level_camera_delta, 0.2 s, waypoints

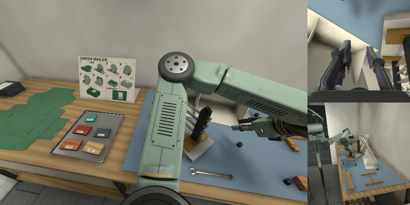R 361 394 303, -12 80 58, -93 12 -36, 32. Base. Camera 560, 0 66 75, 100 0 0

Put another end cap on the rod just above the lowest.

R529533479512506510500 B500500500
